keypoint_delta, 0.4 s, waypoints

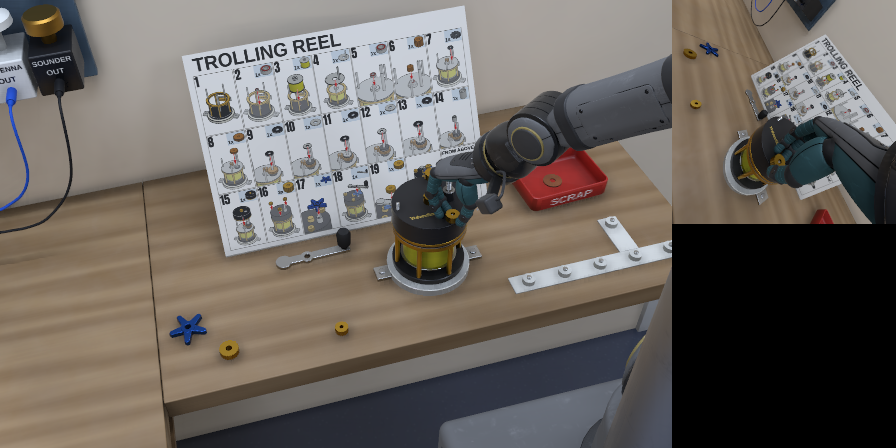R 113 698 711, 1 100 0, -70 1 72, 16, tips 13 26 105, 20 56 105, 5 55 106. Base. Camera 1658, -4 70 71, 100 6 0

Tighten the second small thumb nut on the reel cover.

R502498502486500513506500487t501515494i499493498m500492497 B500500500
